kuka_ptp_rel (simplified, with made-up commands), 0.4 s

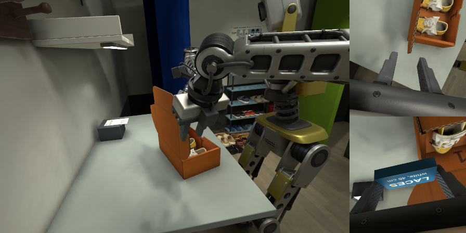R joints 99 44 -112 127 -132 65 84, 454 -120 120, 59 12 -80, -21 98 0, 88. L joints 105 56 -101 89 119 -74 -50, 496 226 210, 8 -45 -89, -98 -17 0, 36. Torso joints 425. Base. Camera 617 600 412, -20 -91 -36, -97 24 -7

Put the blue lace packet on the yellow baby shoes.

R: PTP_REL {A1 -3.14, A2 -19.83, A3 4.55, A4 -6.47, A5 1.43, A6 8.79, A7 10.36}
R: GRIP(85.4)
L: PTP_REL {A1 -0.12, A2 -0.01, A3 -0.06, A4 0.05, A5 -0.07, A6 0.16, A7 0.00}
SET_torso({t1 1.3})
